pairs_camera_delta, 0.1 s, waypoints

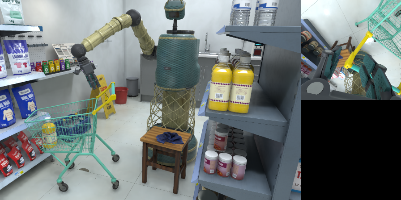R -359 -98 1376, 31 85 44, -48 -26 84, 55. Base. Camera 1195, 2 -96 -29

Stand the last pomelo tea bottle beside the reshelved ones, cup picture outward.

position x=-50 y=+13 z=+23 rotation rx=-1.6 ry=-6.7 rz=+2.0 | base forward=+0 left=+0 turn_left=+0.0
